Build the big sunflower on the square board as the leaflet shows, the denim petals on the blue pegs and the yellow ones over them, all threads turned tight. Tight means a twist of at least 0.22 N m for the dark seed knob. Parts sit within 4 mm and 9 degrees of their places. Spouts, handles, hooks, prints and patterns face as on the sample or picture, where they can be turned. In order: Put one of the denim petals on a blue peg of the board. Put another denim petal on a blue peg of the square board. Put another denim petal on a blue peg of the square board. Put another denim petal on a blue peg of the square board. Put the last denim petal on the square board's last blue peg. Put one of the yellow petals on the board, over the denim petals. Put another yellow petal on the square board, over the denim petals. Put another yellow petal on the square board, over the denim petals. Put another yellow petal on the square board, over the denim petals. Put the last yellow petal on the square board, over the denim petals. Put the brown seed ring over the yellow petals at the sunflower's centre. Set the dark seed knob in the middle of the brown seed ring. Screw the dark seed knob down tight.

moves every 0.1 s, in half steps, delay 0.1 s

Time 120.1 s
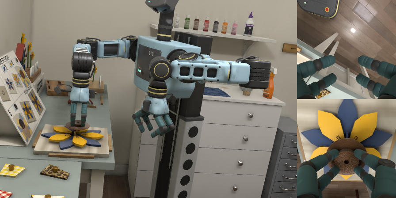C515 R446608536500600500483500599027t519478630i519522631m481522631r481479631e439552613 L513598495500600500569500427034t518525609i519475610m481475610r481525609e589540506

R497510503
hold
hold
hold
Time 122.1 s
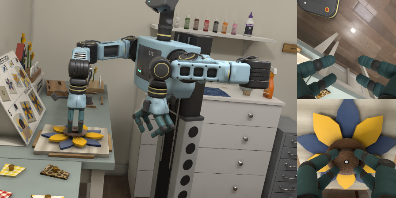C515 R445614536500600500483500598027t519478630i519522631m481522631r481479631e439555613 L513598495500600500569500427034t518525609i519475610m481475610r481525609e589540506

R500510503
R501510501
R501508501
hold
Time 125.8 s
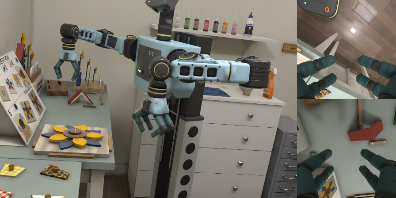C515 R410592651500600499600500495052t519466631i519534631m481534631r481466631e448549717 L513598496500600500569500427034t518525609i519475610m481475610r481525609e589540506

R450490672503576500500e575504540
R450490672503578500500e561504529
R451492670501578501500e547506521
R451492670501576501500e534504514
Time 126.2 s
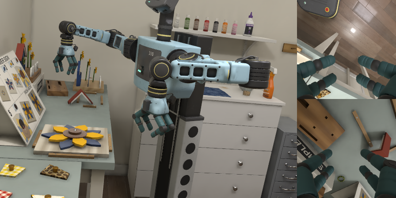C515 R400590682500600499586500449052t519466631i519534631m481534631r481466631e463549725 L513598496500600500569500427034t518525609i519475610m481475610r481525609e589541506

R453492672503576500500e518502507
R453492672503576500500e503500500
R453492672503576500500e487498496
R454492665503574500500
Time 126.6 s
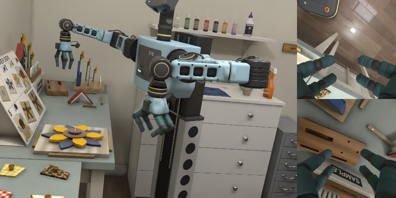C515 R392589709500600499558499418052t519466631i519534631m481534631r481466631e465549726 L513598496500600500569500427034t518525609i519475610m481475610r481525609e589540506

R457492650504568501500
R466494621504556501500
R476496588504540501500
R488496552501524501500
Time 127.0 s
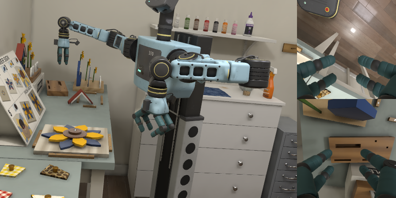C515 R385588732500600499525499403052t519466631i519534631m481534631r481466631e459548723 L513598496500600500569500427034t518525609i519475610m481475610r481525609e589540506

hold
hold
hold
hold
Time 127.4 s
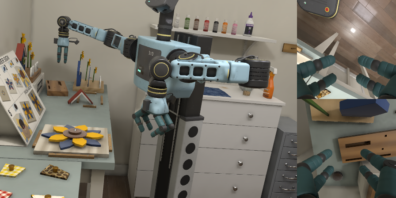C515 R384588737500600499518499402052t519466631i519534631m481534631r481466631e457548723 L513598496500600500569500427034t518525609i519475610m481475610r481525609e589540506

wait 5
B501497502
R501498499 B503486507
B507472514
B510458520
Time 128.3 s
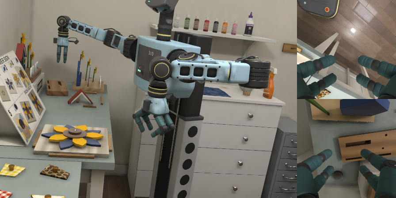C515 R381587736499600500519500402052t519466631i519534631m481534631r481466631e452548726 L513599497499600500570501428034t518525609i519475610m481475610r481525609e587540511

B513450524
B514446526
B514448525
B511454522
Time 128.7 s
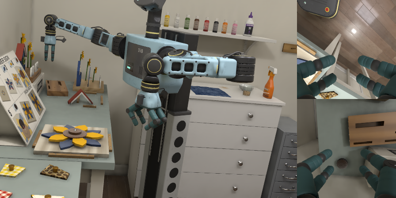C515 R357588743500600499526499403052t519466631i519534631m481534631r481466631e429548735 L506598513500600500575500433034t518525609i519475610m481475610r481525609e580540531

B508466517
R508492497501500501500 B505480510
hold
R508492494
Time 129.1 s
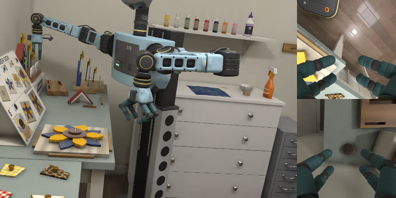C515 R343588745500600500530500405052t519466631i519534631m481534631r481466631e419548740 L501598521500600500577500437034t518525609i519475610m481475610r481525609e576540541

hold
hold
hold
hold
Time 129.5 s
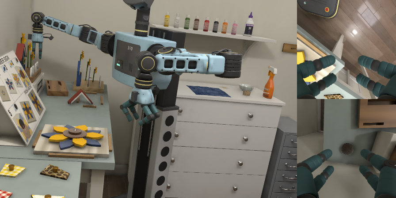C515 R344587744500600500530500404052t519466631i519534631m481534631r481466631e419548739 L502598520500600500577500436034t518525609i519475610m481475610r481525609e576540540

hold
hold
hold
hold
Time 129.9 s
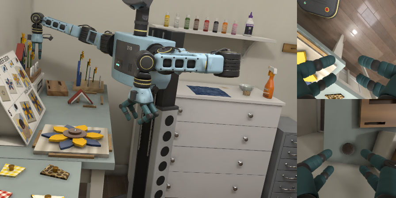C515 R344588744500600500530500405052t519466631i519534631m481534631r481466631e419548739 L502598521500600500577500436034t518525609i519475610m481475610r481525609e576540540

hold
hold
R499506499500494500500
R496516496500488500500
R489534492500476500500
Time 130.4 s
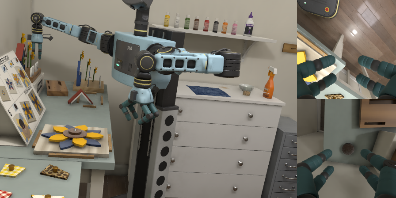C515 R343589744500600500532500405052t519466631i519534631m481534631r481466631e418548739 L502598521500600500577500436034t518525609i519475610m481475610r481525609e576540540

R481548490500466500500
R476564488500456500500
R474576486500452500500
R474592486500454500500
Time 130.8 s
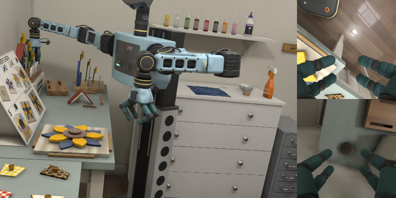C515 R339598742500600500552500414052t519466631i519534631m481534631r481466631e415549737 L502598521500600500577500436034t518525609i519475610m481475610r481525609e576540540

R479606488499460501500
R486598492500472503500
R494580497
R500548500
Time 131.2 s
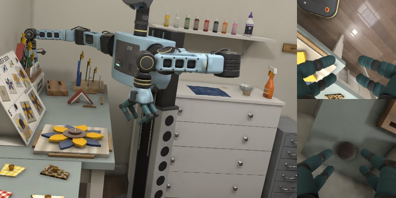C515 R336614740500600500567500426052t519466631i519534631m481534631r481466631e412550734 L501598521500600500577500436034t518525609i519475610m481475610r481525609e576540540

hold
R503506500
R503500500500500500500
hold
